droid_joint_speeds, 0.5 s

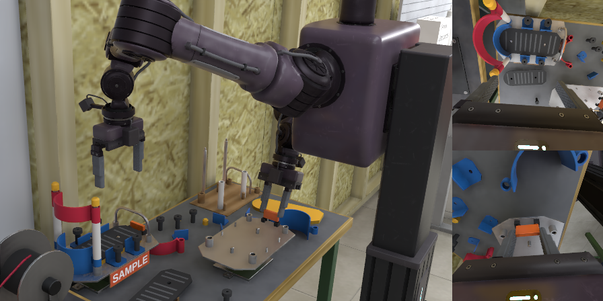R joints 80 53 -126 131 -36 -24 60, 268 -85 99, 1 35 -94, -100 1 0, 43. L joints 130 55 -135 112 -72 15 140, 457 305 280, 0 0 -100, 0 -100 0, 110. Torso joints 783. Base. Camera -336 1147 760, 49 -80 -34, -84 -54 5

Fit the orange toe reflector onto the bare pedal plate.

[-0.06, 0.00, 0.03, -0.04, 0.02, 0.00, -0.05, 0.70, 0.00, 0.00, 0.00, -0.01, 0.00, 0.00, 0.00, 0.00, -0.001, 0.000, 0.000, 0.000]
